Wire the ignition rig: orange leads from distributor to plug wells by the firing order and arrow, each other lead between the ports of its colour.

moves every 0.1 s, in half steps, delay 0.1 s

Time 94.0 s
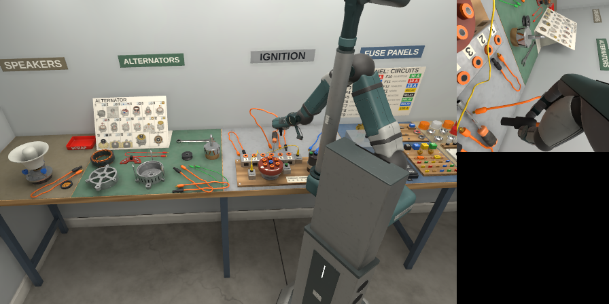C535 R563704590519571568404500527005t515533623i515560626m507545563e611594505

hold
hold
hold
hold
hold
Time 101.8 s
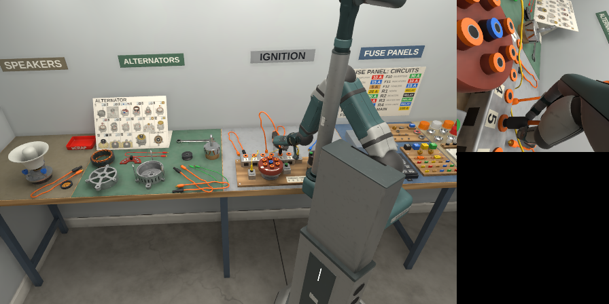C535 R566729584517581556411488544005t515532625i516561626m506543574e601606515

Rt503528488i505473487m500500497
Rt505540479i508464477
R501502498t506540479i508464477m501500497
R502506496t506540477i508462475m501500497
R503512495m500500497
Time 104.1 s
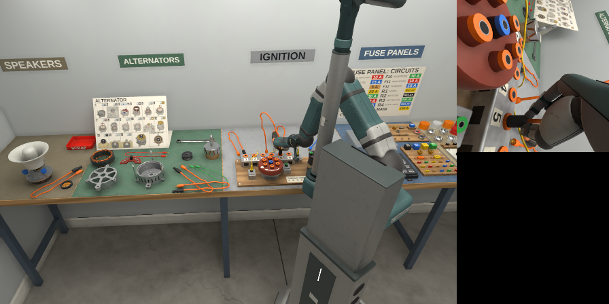C535 R566731583516581556411487545001t513537623i517561626m507545562e600608516

Rt501491500i499507499m500500502
Rt503490501i500507499m500499507
Rm500499505
Rt502497501i500501500m500498508
R501496498t501499501i500498500m499500506
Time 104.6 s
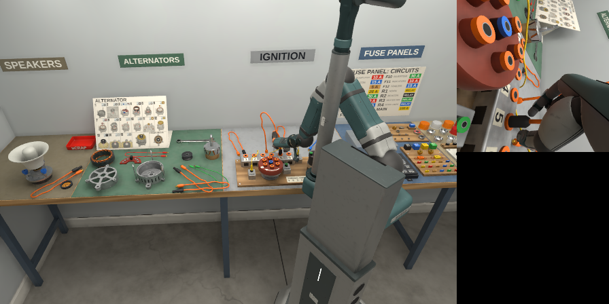C535 R566732583517581556411488544015t514527623i515570625m507544568e600608516

R498486490500498500500
R494472480500496500500i500498500m500500502
R493462472500496500500m500500502
R493450472500496500500
R493426477500496500500
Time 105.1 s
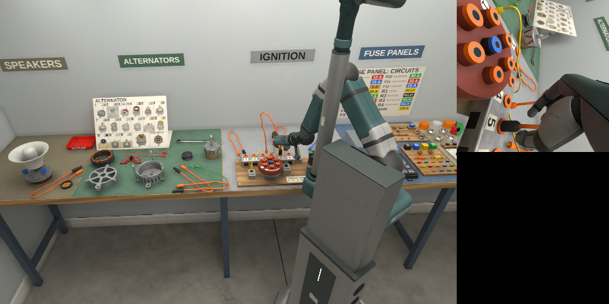C535 R565725578515581556410488542014t515527624i515567625m506543574e601603512

R494402480500496500500
R496386480
R496382480500498500500
R495382482500498500500
R494390484498498499500
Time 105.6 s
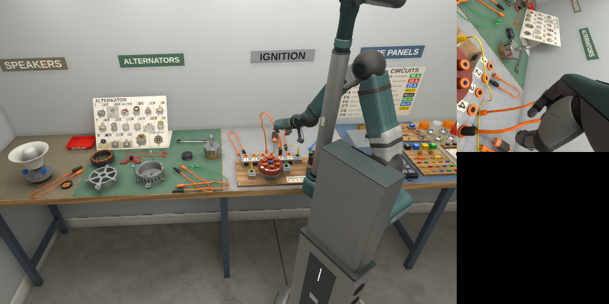C535 R564696573513581557409488539014t515527624i515567625m506543574e612586491

R496432489498498499500
hold
R499500502
hold
hold
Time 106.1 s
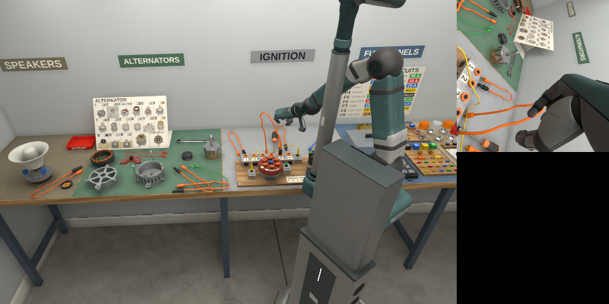C535 R563684571513582556408488538014t515527624i515567625m506543574e619581480

B500500493
B500500479
R502502501 B500500464
R504500502 B500500451
B500500441
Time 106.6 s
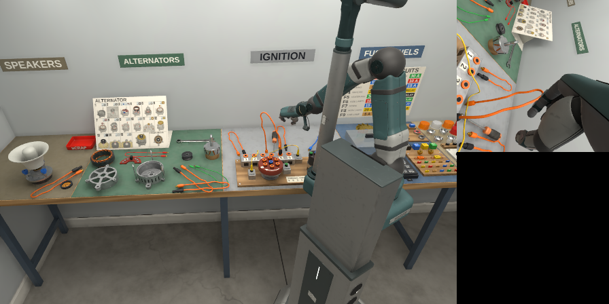C535 R573684575518581555412488545014t515527624i515567625m506543574e621581480

R502500501 B500500434
B500500430
B500500428
R501500498 B500500430
B500500436
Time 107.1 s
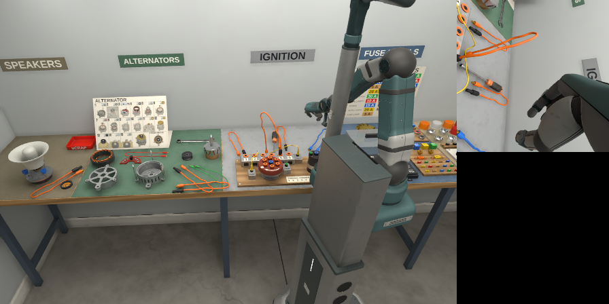C535 R606684583531581549426488567014t515527624i515567625m506543574e628581479

B500500444
B500500455
B500500468
R498500499 B500500483
B499500495
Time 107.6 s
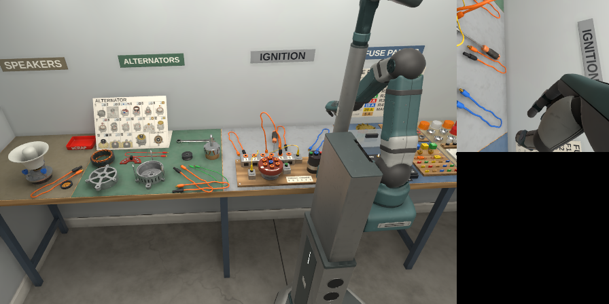C535 R630684583539581543439488579014t515527624i515567625m506543574e633581477

B494500500
B486500501
B477500500
R496498500 B470500500
B463500500
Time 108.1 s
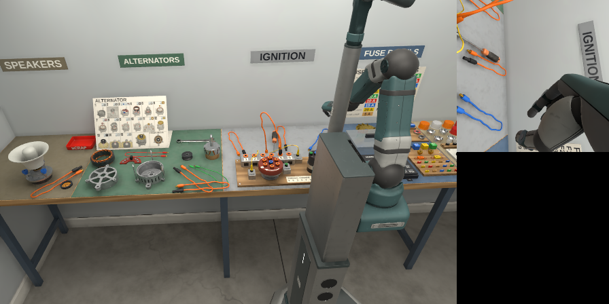C535 R623684583539582542440488579014t515527624i515567625m506543574e627581476

B456500499
B450500499
B445500499
B440500499
B436500498
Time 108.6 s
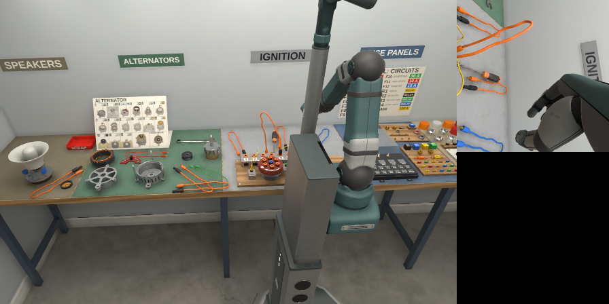C535 R596684581539582542440488579014t515527624i515567625m506543574e602581475

B434500498
B432500498
B430500498
B430500498
B431500498
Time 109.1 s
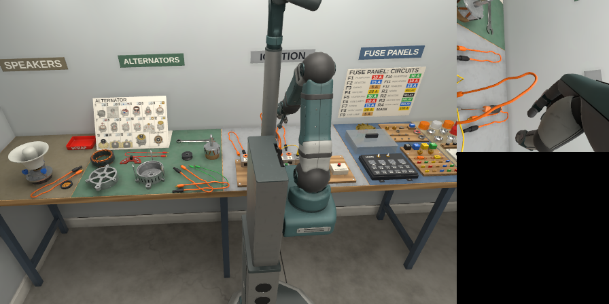C535 R560684579540582542440488579014t515527624i515567625m506543574e566581473

B432500498
B435500499
B439500499
B443500499
B447500498
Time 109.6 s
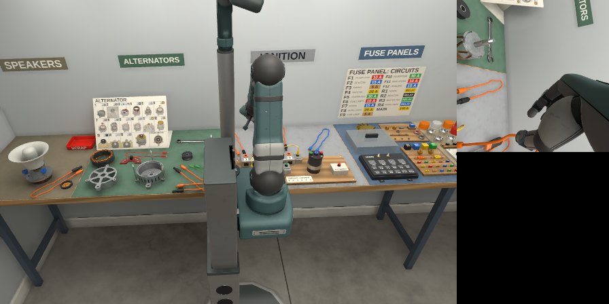C535 R524684577540581542441488580014t515527624i515567625m506543574e529581471

B453500499
B460500499
B467500499
B474500499
B482500500
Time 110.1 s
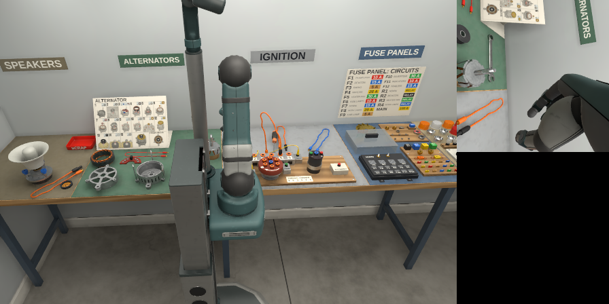C535 R502684576540581542441488580014t515527624i515567625m506543574e505581469

B490500500
hold
hold
hold
hold
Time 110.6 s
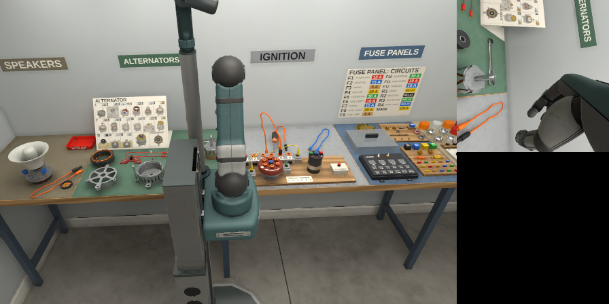C535 R499684576540582542441488580014t515527624i515567625m506543574e500581469

R515518505498518519500t500498500i500501500
R535536510495538538500
R545544513494546544500
R548546512493546543500
R547546509493546543500
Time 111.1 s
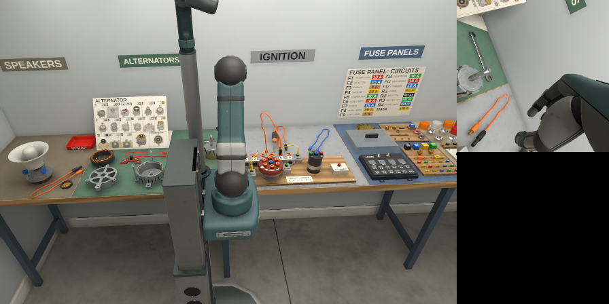C535 R505692578526592529469480593016t515525624i515568625m506543574e501583475

R546546507495546542500
R544546501500546542500
R544544497502548541500
R542540491507548541500
R541540489509548540500
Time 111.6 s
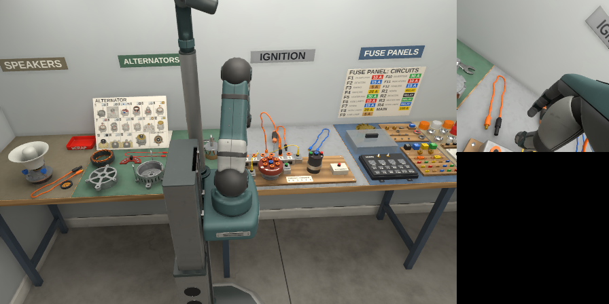C535 R516705578497598521521480596016t515525624i515568625m506543574e506588486

R547546494509548540500
R557556505510548538500
R575570525507544532500
R586582542502538528500
R589586554498532521500
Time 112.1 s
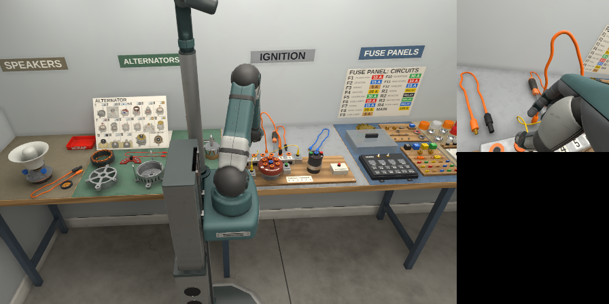C535 R530721582476591534565489575016t515525624i515568625m506543574e515598498

R589580559496524513500
R579566554496518509500
R561552543495512506500
R535528524
hold
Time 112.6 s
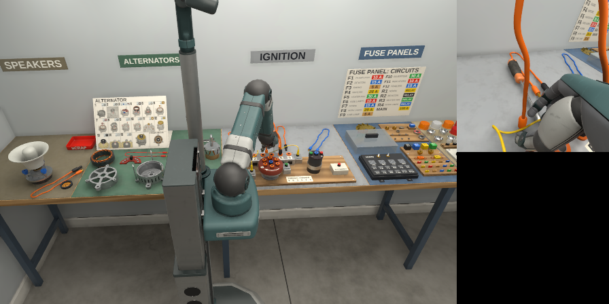C535 R549739596471589535579501562016t515525624i515568625m506543574e526618513

hold
hold
hold
hold
R505518518
